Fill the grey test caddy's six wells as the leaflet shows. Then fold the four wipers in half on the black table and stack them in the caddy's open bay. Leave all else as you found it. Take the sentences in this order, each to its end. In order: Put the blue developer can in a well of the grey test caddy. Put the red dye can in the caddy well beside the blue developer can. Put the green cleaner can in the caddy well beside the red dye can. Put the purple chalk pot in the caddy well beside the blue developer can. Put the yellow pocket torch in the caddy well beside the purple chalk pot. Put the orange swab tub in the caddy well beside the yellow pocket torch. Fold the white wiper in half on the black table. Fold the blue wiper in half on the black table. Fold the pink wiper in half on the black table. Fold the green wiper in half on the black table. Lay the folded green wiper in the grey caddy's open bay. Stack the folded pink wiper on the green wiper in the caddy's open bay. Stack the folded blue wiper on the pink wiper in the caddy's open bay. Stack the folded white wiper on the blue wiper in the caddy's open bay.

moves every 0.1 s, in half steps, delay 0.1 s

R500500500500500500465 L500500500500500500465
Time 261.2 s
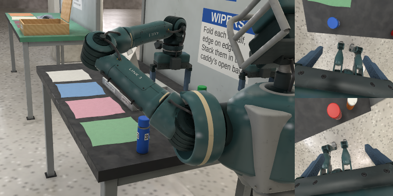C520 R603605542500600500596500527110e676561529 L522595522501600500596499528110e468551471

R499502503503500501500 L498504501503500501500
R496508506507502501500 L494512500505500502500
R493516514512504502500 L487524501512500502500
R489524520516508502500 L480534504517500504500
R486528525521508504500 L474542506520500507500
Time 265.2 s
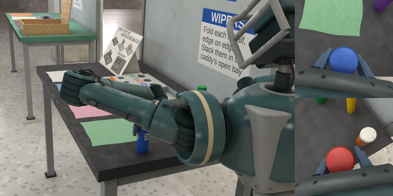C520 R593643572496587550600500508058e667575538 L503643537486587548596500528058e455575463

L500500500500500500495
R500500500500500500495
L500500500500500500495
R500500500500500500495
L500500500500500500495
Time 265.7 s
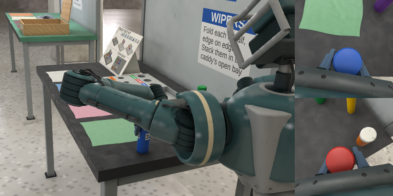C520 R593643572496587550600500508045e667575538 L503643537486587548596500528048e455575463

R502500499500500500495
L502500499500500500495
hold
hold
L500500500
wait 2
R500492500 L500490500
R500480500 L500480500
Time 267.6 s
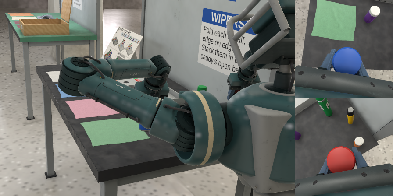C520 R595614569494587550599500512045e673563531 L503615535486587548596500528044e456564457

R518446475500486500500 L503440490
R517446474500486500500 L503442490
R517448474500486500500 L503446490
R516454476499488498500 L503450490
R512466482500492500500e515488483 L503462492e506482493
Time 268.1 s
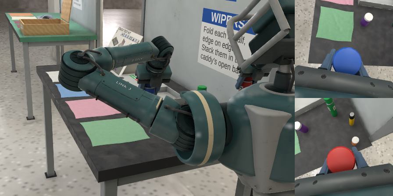C520 R599600563488587549597500525045e680560526 L504600532486587548596500528044e457559455

R506476489500494500500 L502474495e504484494
R505488496
R502496499 L500496500
hold
hold
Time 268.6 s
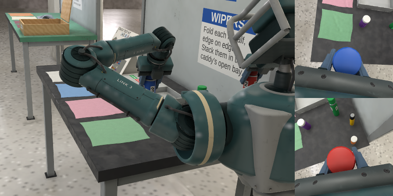C520 R601596561486587548596500528045e682559524 L504595532486586548596500528044e457557454

hold
B500501499
B499503497
B498505494
B497507492
B496509490
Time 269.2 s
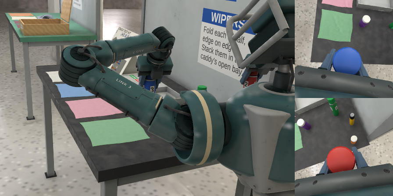C520 R601596560487587548596500527045e681559521 L504595532487586548596500527044e456557455

B496511488
B495513485
B494515483
B493517481
B493518479
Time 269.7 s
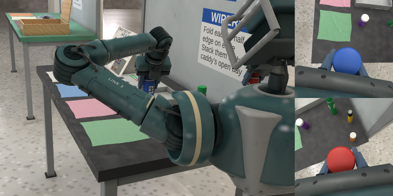C520 R602596554489587549598500522045e680559511 L503595531489587549598500522044e451557457

B493520477
B492522475
B491524473
B490526471
B490527470
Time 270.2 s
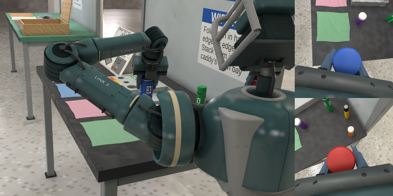C520 R602596545494587550599500512045e675559493 L502595531494586550599500512044e442557463

B489529468
B489530466
B489531464
B488533463
B487534462
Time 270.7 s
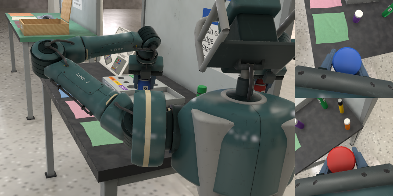C520 R601596532500587550600500500045e667559471 L500595531500586550600500500044e432557471

B487535461
B487536460
B487538458
B487539457
B486539456
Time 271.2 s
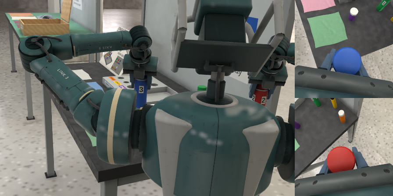C520 R598596518507587549599500486045e657559451 L498595532507587550599500486044e423557480

B486539456
B486540455
B486540455
B485541454
B485541454
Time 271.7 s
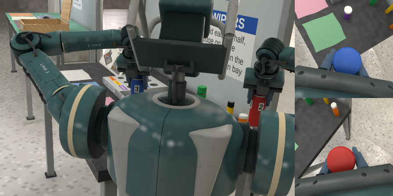C520 R591596501516587547595500468045e634559422 L495595532516587548595500468044e412557497

B485542453
B485541454
B485541454
B486541453
B486541454
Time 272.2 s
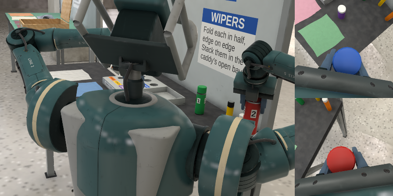C520 R582596485524587544588500452045e610559400 L493595533524586544588500452044e405557513

B485541454
B485541455
B486540456
B486539456
B487538457
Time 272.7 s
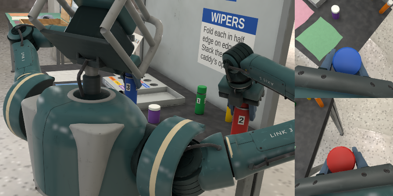C520 R570596473531587539578500437045e584559384 L491595535531586539578500437044e400557530

B487537458
B487536459
B487535461
B487535462
B488533463
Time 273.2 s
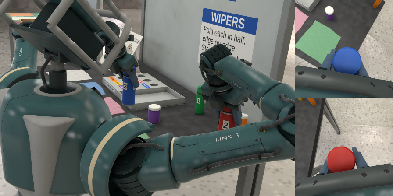C520 R559596464536587534568500427045e563559375 L490595537537586534568500427044e399557543

B489532464
B489530466
B489529467
B490527469
B490526471
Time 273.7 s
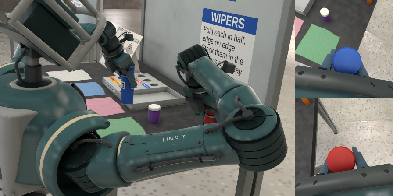C520 R547596456541587529557500418045e536559367 L488595538541586529557500418044e400557559

B491524473
B491523474
B492521477
B493519479
B494517481
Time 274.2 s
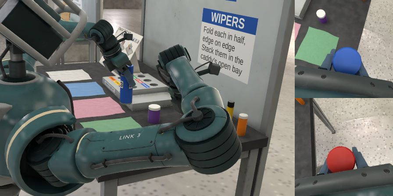C520 R537596452544587524549500413045e519559365 L487595540544586525549500413044e401557569

B494515482
B495513485
B496511487
B496509490
B497507492
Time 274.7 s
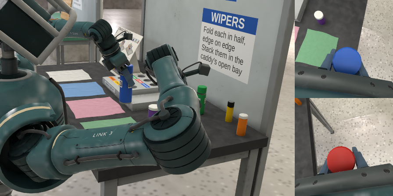C520 R532596450545587522543500410045e509559364 L487595541545586522544500410044e403557574

B498505494
B499504496
hold
hold
B500501500
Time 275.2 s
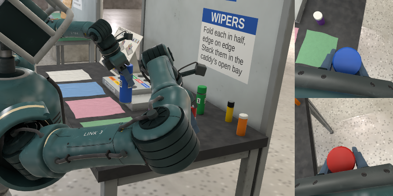C520 R530596450545587521542500409045e506559364 L487595541546586521542500409044e403557575

B500502500
B501503500
B501505500
B501506500
B501506500
